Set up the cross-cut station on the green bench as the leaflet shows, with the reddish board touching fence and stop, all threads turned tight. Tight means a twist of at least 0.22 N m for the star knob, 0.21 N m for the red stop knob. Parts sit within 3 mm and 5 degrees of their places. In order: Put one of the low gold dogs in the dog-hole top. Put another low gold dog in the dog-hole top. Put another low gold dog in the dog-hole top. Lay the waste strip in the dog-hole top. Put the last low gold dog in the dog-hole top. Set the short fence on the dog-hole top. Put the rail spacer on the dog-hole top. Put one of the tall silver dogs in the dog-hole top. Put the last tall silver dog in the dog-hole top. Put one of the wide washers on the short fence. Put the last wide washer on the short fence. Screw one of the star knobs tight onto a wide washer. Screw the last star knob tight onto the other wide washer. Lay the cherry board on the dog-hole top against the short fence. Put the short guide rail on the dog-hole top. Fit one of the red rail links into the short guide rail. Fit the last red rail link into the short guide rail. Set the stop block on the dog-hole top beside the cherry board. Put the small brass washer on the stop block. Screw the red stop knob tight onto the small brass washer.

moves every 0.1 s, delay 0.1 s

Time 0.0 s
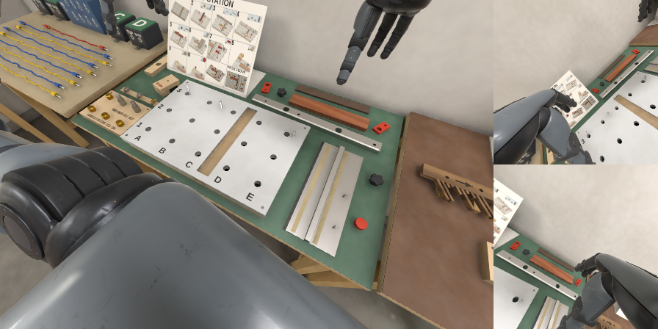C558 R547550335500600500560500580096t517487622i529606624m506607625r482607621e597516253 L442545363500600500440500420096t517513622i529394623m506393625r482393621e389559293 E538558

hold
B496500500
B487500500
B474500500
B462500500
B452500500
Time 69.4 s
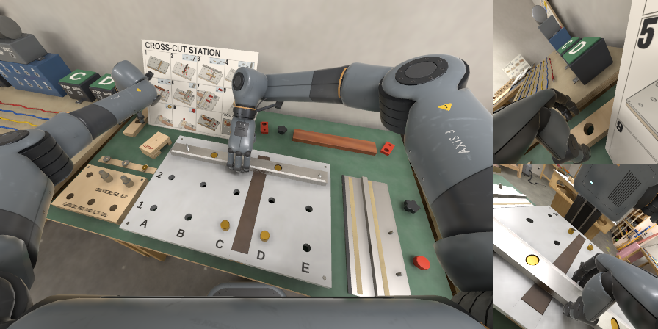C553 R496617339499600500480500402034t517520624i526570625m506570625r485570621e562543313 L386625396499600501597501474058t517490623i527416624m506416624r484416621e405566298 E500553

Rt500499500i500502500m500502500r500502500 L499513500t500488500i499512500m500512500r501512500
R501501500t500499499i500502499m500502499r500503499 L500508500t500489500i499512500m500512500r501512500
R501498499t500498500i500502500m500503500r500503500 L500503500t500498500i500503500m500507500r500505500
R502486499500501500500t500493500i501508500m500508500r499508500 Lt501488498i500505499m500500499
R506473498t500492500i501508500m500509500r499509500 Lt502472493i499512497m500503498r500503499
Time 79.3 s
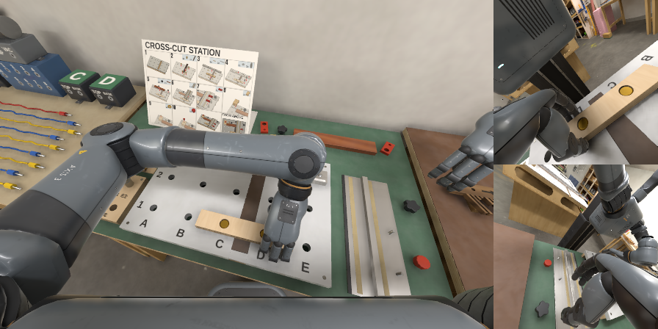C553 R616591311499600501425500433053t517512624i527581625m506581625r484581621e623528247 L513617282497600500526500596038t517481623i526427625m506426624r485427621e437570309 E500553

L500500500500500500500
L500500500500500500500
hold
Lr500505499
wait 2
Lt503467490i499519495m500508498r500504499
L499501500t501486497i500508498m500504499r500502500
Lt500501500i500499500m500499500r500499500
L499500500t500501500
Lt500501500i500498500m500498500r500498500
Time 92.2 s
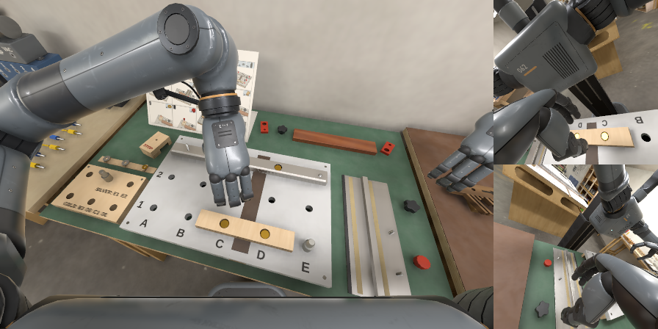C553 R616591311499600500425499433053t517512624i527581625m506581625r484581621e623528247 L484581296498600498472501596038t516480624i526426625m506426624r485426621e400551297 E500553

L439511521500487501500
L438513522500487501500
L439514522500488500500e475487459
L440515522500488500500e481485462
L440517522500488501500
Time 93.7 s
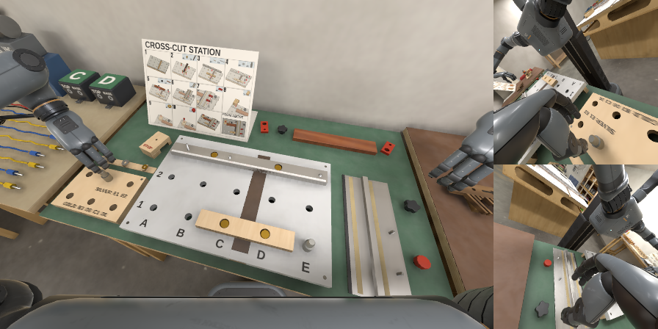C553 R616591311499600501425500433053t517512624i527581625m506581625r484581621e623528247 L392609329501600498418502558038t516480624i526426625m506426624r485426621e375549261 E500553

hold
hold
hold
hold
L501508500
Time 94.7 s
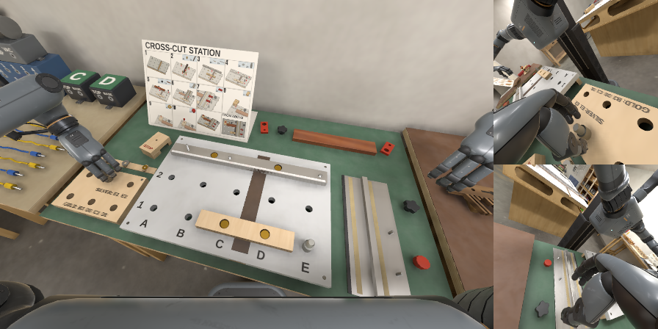C553 R616591311499600501425500433053t517512624i527581625m506581625r484581621e623528247 L390621329500600498417501556037t516480624i526427625m506426624r485426621e375554262 E500553

L500507500t500495500i499506500m500506500r500505500
L500503500t500496500i499506500m500506500r500505500
Lt500496500i499506500m500505500r500505500
Lt500497500i499506500m500506500r500505500
Lt500496500i500502500m500506500r500505500
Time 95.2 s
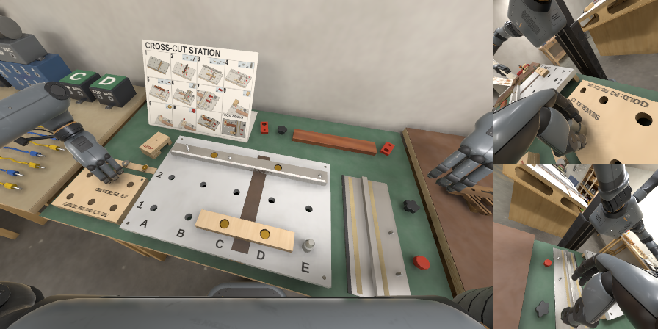C553 R616591311499600501425500433053t517512624i527581625m506581625r484581621e623528247 L390625329500600498417501556021t517472624i525436625m506434625r486434621e376556263 E500553

Lt500501500i500501499m500506500r500505500
Lt500499500i500503499m500503500r500505500
Lt500493498i499507498m500501499r501507500
Lt501487497i499509498
Lm500501499
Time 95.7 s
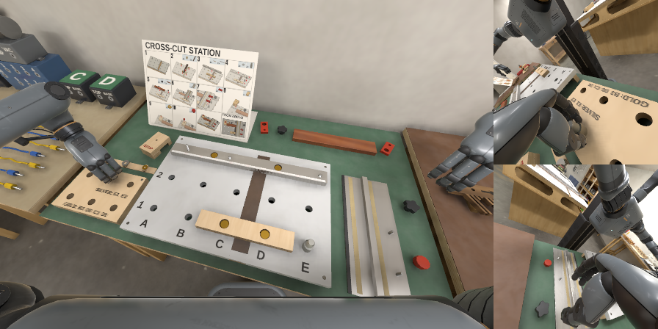C553 R616591311499600501425500433053t517512624i527581625m506581625r484581621e623528247 L390624329500600498417501556017t517473624i525438625m506440625r486442621e376556263 E500553

L500498500t502488497i499509498m500503499
L500493500
L500480500
L504469499t502488497i499510497m500503498
L522469496
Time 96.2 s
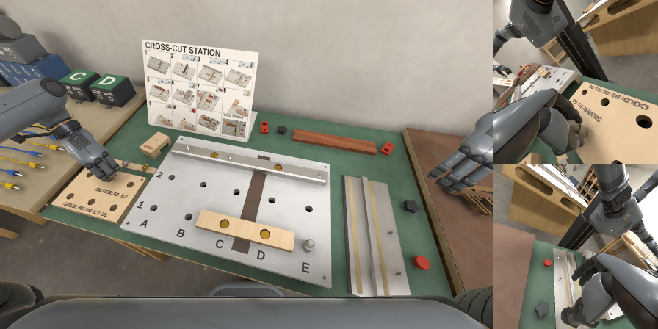C553 R616591311499600500425500433053t517512624i527581625m506581625r484581621e623528247 L390620329500600498417501556016t516471623i525438626m506439625r487445621e375554262 E500553

Re499500500 L543475492t503487496i499511496m500504498e497483492
L556482489t503486496
L560488488t503484495i499512496
L562492488
L562493489
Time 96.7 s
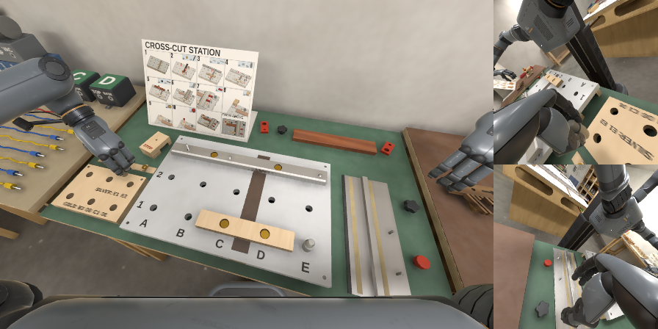C553 R616591311499600500425500433053t517512624i527581625m506581625r484581621e623528247 L412608325499600498417500557015t516471623i525439625m506440624r487445621e374547259 E500553

L563493488
Re499500500 L563494488e505506515
L563494488
L563495489
L563496489
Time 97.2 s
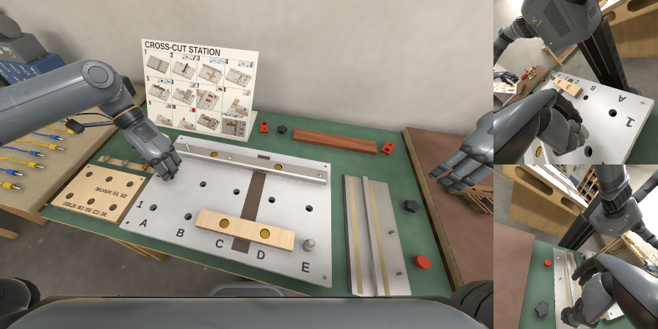C553 R616591311499600501425500433053t517512624i527581625m506581625r484581621e623527247 L447604319499600498418500557015t516470623i525438625m506439624r487445621e377550266 E500553

L563496488
L563496488e522514533
L563496488e527511535
L563497488e533512536
L564498488e538511536
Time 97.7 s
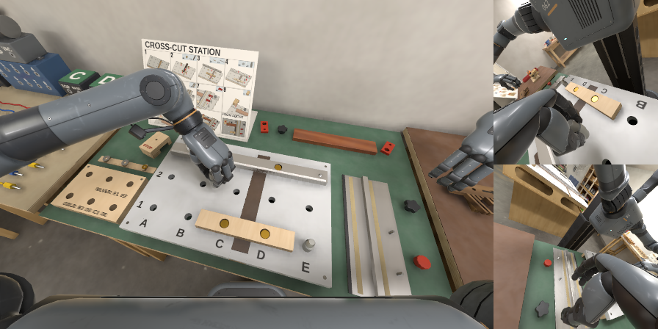C553 R616591311499600501425500433053t517512624i527581625m506581625r484581621e623527247 L481602312499600498418500557015t516470623i525438625m506439624r487445621e388558284 E500553

L564499488e542509534
L564499488e545508531
L564500488e549505528
L563502489e552504524
L560507489e550505518
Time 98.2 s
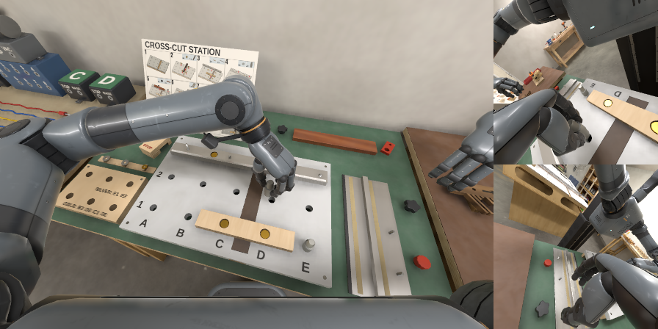C553 R616591311499600500425500433053t517512624i527581625m506581625r484581621e623527247 L516601306499600498418500557015t516470623i525438625m506439624r487445621e412563303 E500553

L554512489e546506512
L537517493e533506506
L519520497
L507515500
Lt504485496
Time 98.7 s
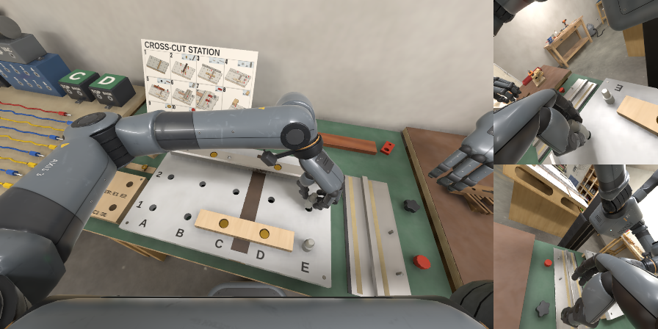C553 R616591311499600501425500433053t517512624i527581625m506581625r484581621e623527247 L539608301499600498418500557015t516470623i525438625m506439624r487445621e433566309 E500553

hold
hold
hold
hold
L500502501498500500500
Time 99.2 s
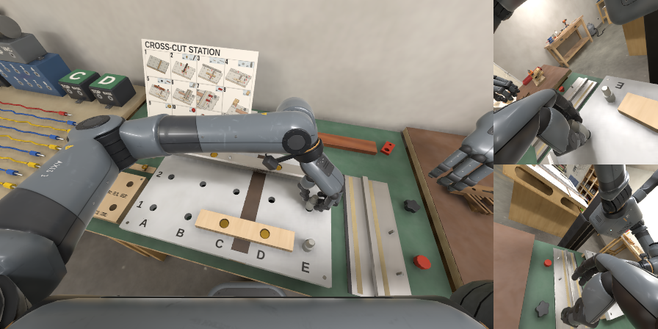C553 R616591311499600501425500433053t517512624i527581625m506581625r484581621e623527247 L540610302500600498418501557015t517470623i525438625m506440624r487445621e433566309 E500553

L501503501
L501504501499500500500
L500505500
L500505499
L500505500
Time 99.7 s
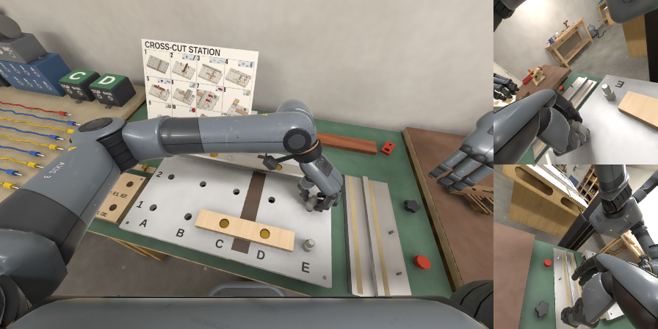C553 R616591311499600500425500433053t517512624i527581625m506581625r484581621e623527247 L540611302500600496418502557015t517470623i525438625m506440624r487445621e434568309 E500553

L500506501
L500506501
L499505500
L499505500
L499505500
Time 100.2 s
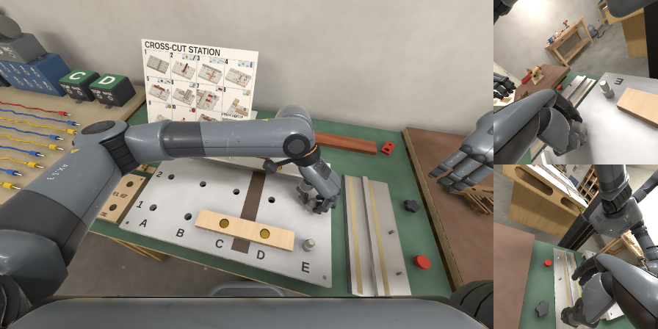C553 R616591311499600501425500433053t517512624i527581625m506581625r484581621e623527247 L540614302500600496418502557015t517470623i525438625m506440624r487445621e434569308 E500553

L500504500
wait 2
L499502500t501492498i499507498m500501500
Lt500501500i500501500m500501500
Li500499500m500499500r500499500
L499500500t500502500i500498500m500498500r500498500
L499490500499500501500t500502500i500498500m500497500r500497500
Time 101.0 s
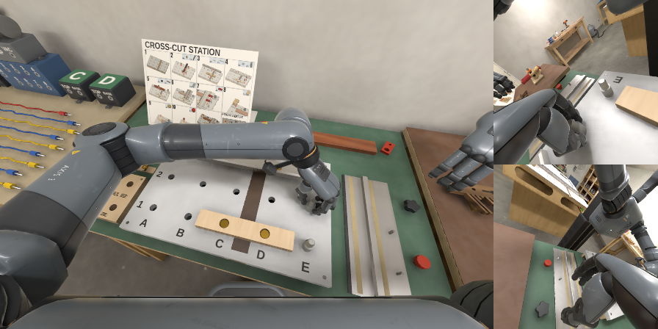C553 R616591311499600501425500433053t517512624i527581625m506581625r484581621e623527247 L540616302500600496418502557018t517472624i525437626m506439624r487445621e434570308 E500553

L498480499t500503500i500498500m500497500r500496500
L499482499t500508500i501491499m500491500r499491500
L499491499t500506500m500491500r499486500
L500503500r499487500
L500512501i500498500
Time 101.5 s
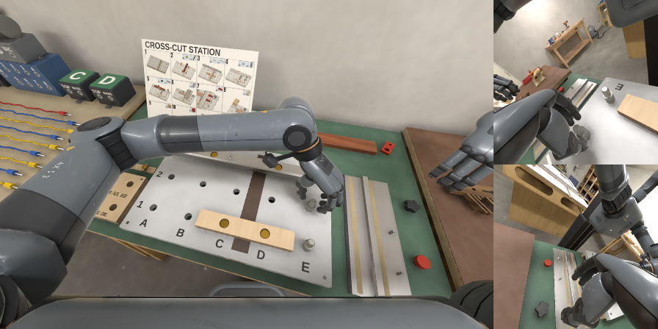C553 R616591311499600501425500433053t517512624i527581625m506581625r484581621e623527247 L540610302499600495418502557034t517479624i526428625m506429625r486433621e434567309 E500553

L500511500
hold
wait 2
Lt500501500i500499500m500501500
Lt500508502i501491502m500508497r500505498
Lt500520501i502479501m500524478r501518487
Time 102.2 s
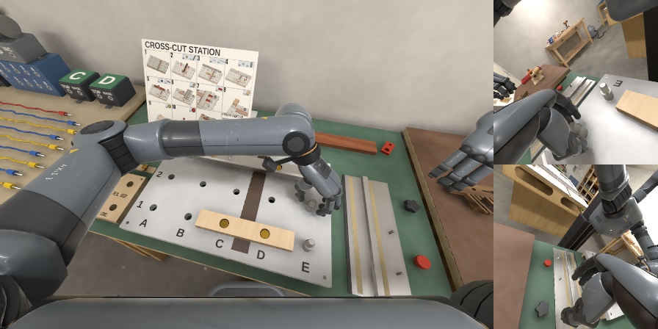C553 R616591311499600501425500433053t517512624i527581625m506581625r484581621e623527247 L540613302499600495418502557036t517479623i526427625m506428625r485428621e434569308 E500553

Lt500527499i503472499m500526462r502530468
Lt500526497i502477497m500518461r501527454
Li501486497m500507471r500514461
Lm500503489r500503477
Lm500501494
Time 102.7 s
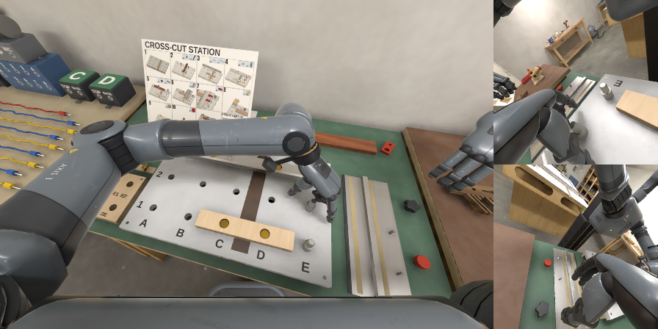C553 R616591311499600501425500433053t517512624i527581625m506581625r484581621e623527247 L540613302499600495418502557068t517511623i529396624m506455582r487460576e434569308 E500553

Lm500500497r500500497
L492500501t500495501i499510501
L477500503500498500500t500490502i498516501
L461499504500496500500t500489502i499515499e461496492
L447499505500495500500t500488500i499513492
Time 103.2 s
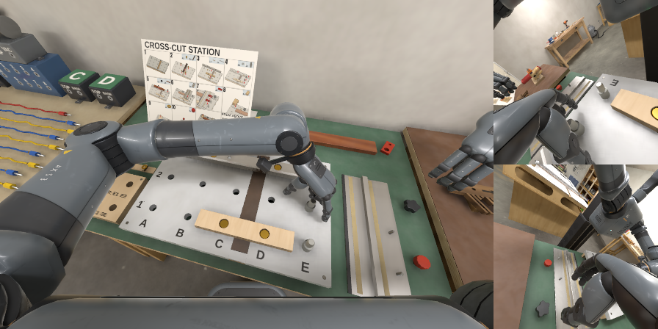C553 R616591311499600500425499433053t517512624i527581625m506581625r484581621e623527247 L535613302499600495417502556062t517508623i528404625m506456575r487460567e429569307 E500553

L440500507500494500500t500489495i499513485
L439500508500494501500t500490491i499511486
L438500509500494501500t500489485i499510492
L439500509500494501500t500490488i499505498e451484465
L438500510500494501500t500490492i499504500
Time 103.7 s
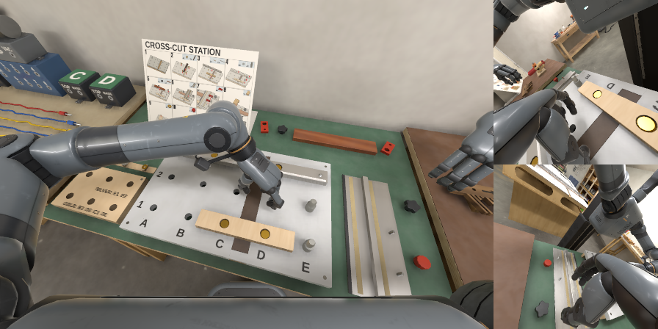C553 R616591311499600500425499433053t517512624i527581625m506581625r484581621e623527247 L504613306500600496411502546034t517490616i527424609m506456575r487460567e400566294 E500553

L438500512500494500500t500497499i500502499
L439501513500494500500t500498499i499507498m500500498r500500498
L440501514499494501500t500496499i500502500m500500499r500500499
L439501517499494501500t500498498i500501500
L440501518500494501500t501494498i500503499m500500499r500500499e486476471
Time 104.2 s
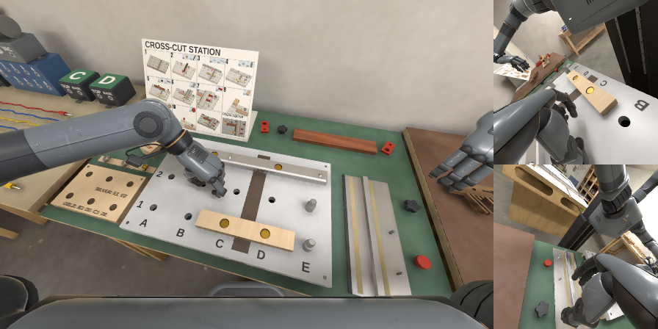C553 R616591311499600500425500433053t517512624i527581625m506581625r484581621e623527247 L470613312500600497406501535021t517481608i526432608m506456574r487460566e379555271 E500553

L440501519500494501500t500499500i500499500m500500501r500500501
L441501521500494500500t500498500i500503499m500501500r500499500
L442501522500494500500i500497501m500500501r500500501
L443502523500494501500
L443502525500494501500
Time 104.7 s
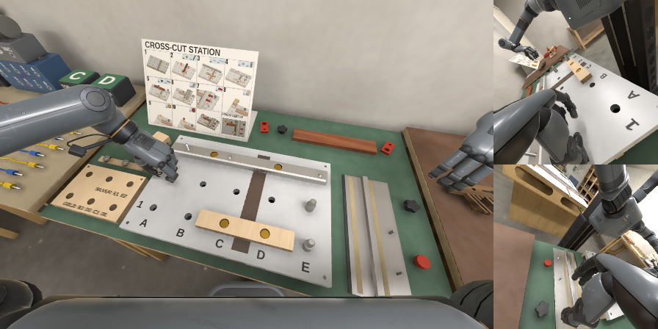C553 R616591311499600501425500433053t517512624i527581625m506581625r484581621e623527247 L438614323501600497403502524017t517477607i526432608m506456574r487459566e374545258 E500553

L444503526500494501500
L444504526500494501500
L444504527501494501500e503507511
L446505528501494501500
L447506530500494501500
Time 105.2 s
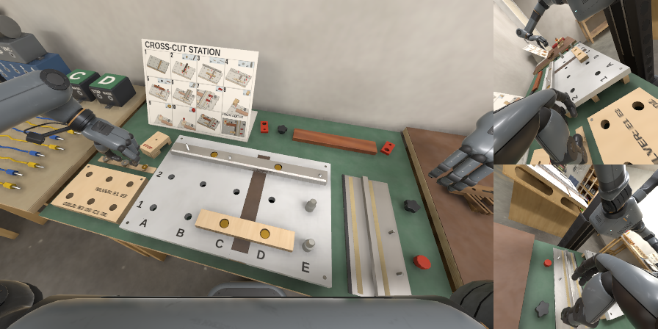C553 R616591311499600501425500433053t517512624i527581625m506581625r484581621e623527247 L406615337501600498401501512018t517477607i526430609m506456575r487460567e375548260 E500553

L448509530500494501500
L451513528501494501500
L462517522501495501500
L478520513
L490517507
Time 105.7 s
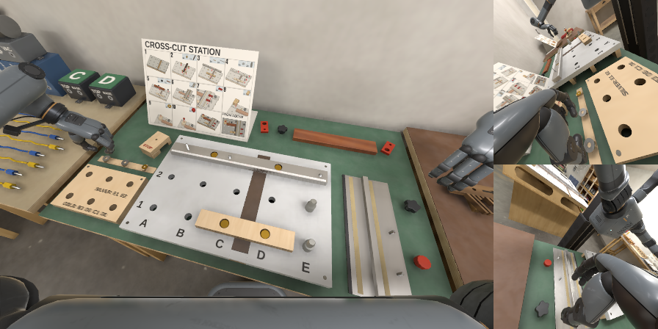C553 R616591311499600501425500433053t517512624i527581625m506581625r484581621e623527247 L379621352501600499400501501018t517477607i526430609m506456575r487460567e382558275 E500553

hold
L500501501
hold
hold
hold
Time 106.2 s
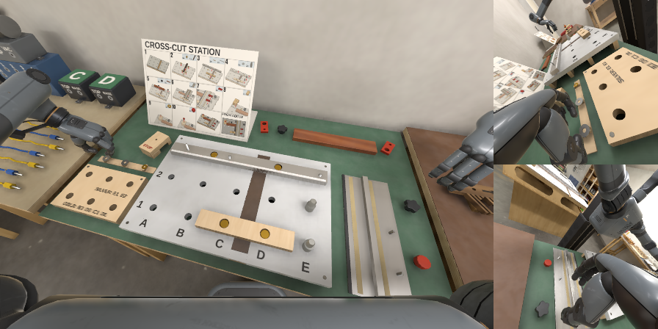C553 R616591311499600501425500433053t517512624i527581625m506581625r484581621e623527247 L376626353500600499400500501018t517477607i526430609m506456575r487460567e385561279 E500553

L502507500500499500500
L503514500
L502515500
L500512501t500498500i500503500
L500507500t500492500i499508500
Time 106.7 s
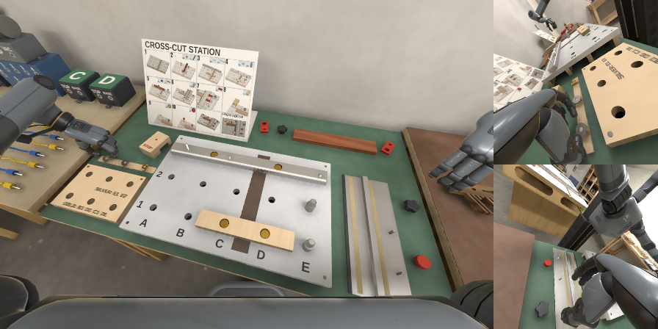C553 R616591311499600501425500433053t517512624i527581625m506581625r484581621e623527247 L377630353500600499400500500018t517477607i526430609m506456575r487460567e385563279 E500553

L501503500t500489500i499512500
Lt500490500i499511500
Lt500495501i500502500
Lt501505499i500500498
Lt501504499i500501498m500500497r500500497
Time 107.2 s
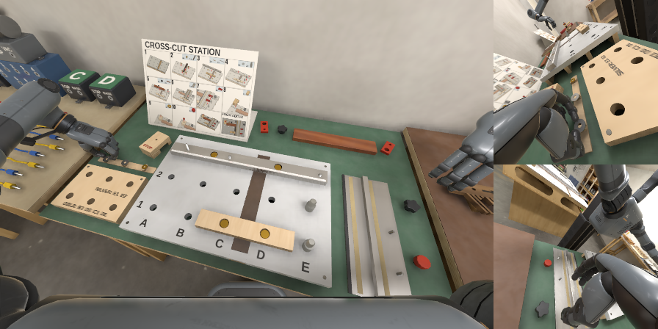C553 R616591311499600501425500433053t517512624i527581625m506581625r484581621e623527247 L377632354500600499400500500004t517469608i525439610m506456575r487460567e386563280 E500553

hold
Lt500498499i500504499m500500497r500500497
Lm500500497r500500497
Lt500499500i500501500m500500497r500500497
L499498500t500499500i500501500m500500497
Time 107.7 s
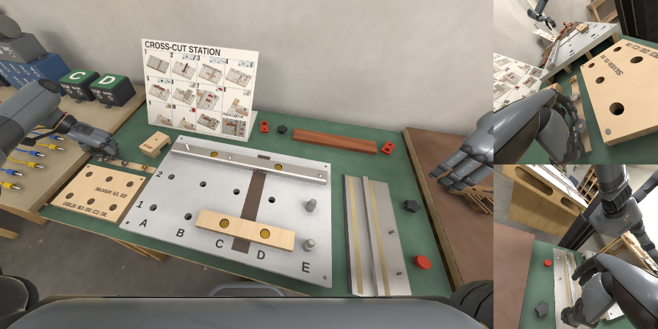C553 R616591311499600500425500433053t517512624i527581625m506581625r484581621e623527247 L377632354500600499400500500006t517471607i525442607m506456571r487460563e386564280 E500553

L500494500i500502500r500499499
L504483499e493488495
L512473499500501500500t500499500
L529469497500502500500t500498500i500502500
L546472495500503500500
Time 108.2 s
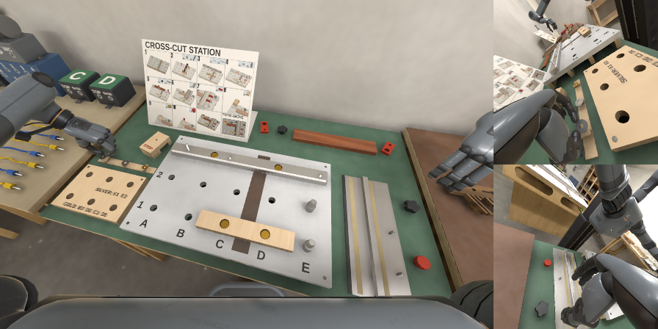C553 R616591311499600501425500433053t517512624i527581625m506581625r484581621e623527247 L379626353500600499400500501005t517470607i525442608m506456568r487459561e383560277 E500553

L555477494500503500500i500502500
L559481494499504499500t501497499i500503499
L560485494499504499500r500500499e498492497
L561487494500504499500m500500499e500493501
L560488494500504499500e501496503
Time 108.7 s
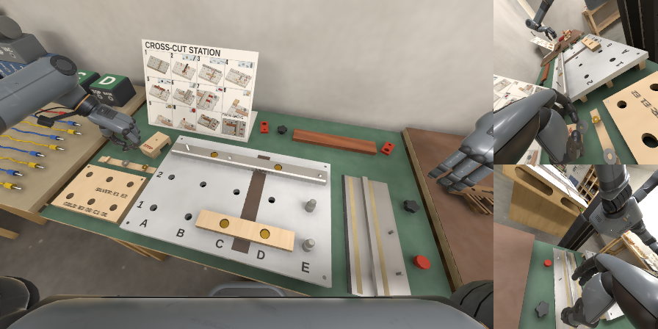C553 R616591311499600500425500433053t517512624i527581625m506581625r484581621e623527247 L409614350499600498400500508004t517470607i525443609m506456568r487459561e379554270 E500553

L561489494500504499500t501496499m500500498r500499499
L562490494500504499500i500503498r500499499
L561491494500504499500t501495498i500504498
L561493493500504499500t501497499i500503499
L562494493500504499500m500500501r500501501e515503522
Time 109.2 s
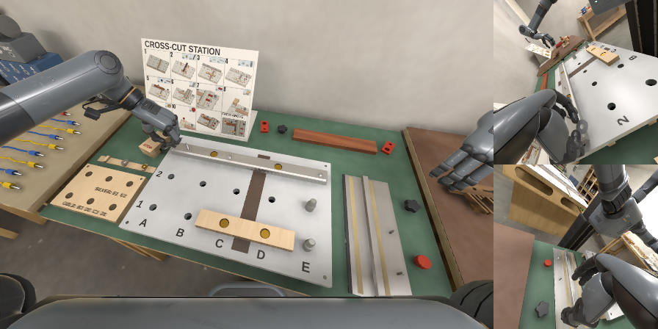C553 R616590311499600501425500433053t517512624i527581625m506581625r484581621e623527247 L443607347500600498401500515004t517470608i525443608m506456566r487458559e382553276 E500553

L561496493501504500500m500500502
L561498494501504500500
L558504494500504499500t501496499
L552510495500503499500t501497499
L534517496500502499500
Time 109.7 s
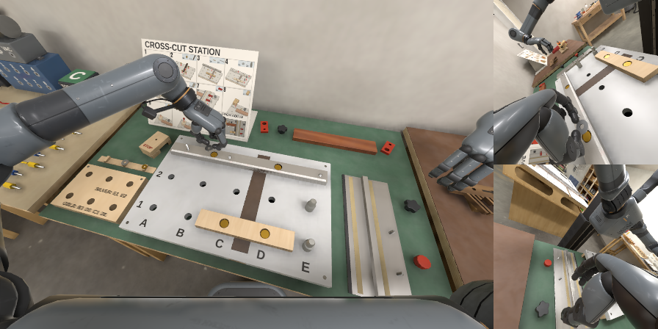C553 R616591311499600501425500433053t517512624i527581625m506581625r484581621e623527247 L476607344500600498403500523004t517470608i525443609m506456568r487459560e392558290 E500553

L516520498t501496498i500504498m500500499
L504514499r500499499
Lt501497499i500503499
L499500500501500500500r500500501
Lm500500501
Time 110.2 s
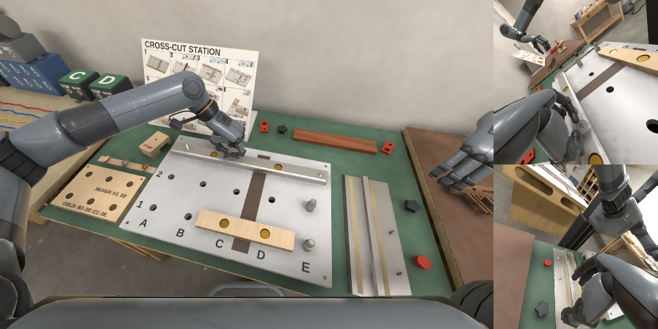C553 R616590311499600501425500433053t517512624i527581625m506581625r484581621e623527247 L486614343500600498403501525004t517470608i525444609m506456567r487458559e398563293 E500553

hold
hold
hold
L503500503501500499500
L505500505502500498500
L504500504501500498500
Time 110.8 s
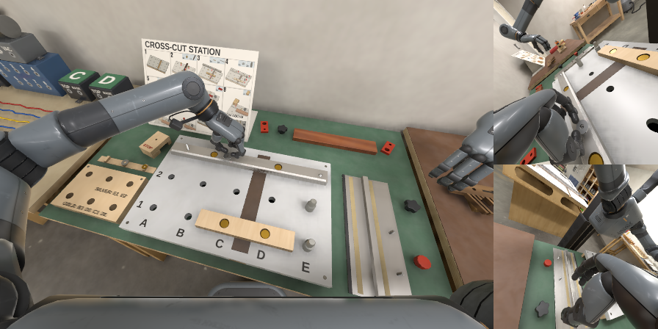C553 R616590311499600501425500433053t517512624i527581625m506581625r484581621e623527247 L487614343501600499403501525004t517470608i525444609m506456568r487459561e398563294 E500553

hold
hold
hold
L500501500e500496501
L500503500
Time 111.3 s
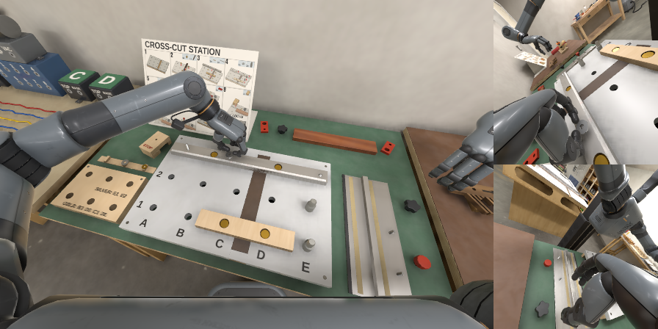C553 R616590311499600501425500433053t517512624i527581625m506581625r484581621e623527247 L488614344503600500403503525004t517470608i525444609m506456568r487459561e399563294 E500553

L500504500
L500505500
L499504500
L499504500
L500503500
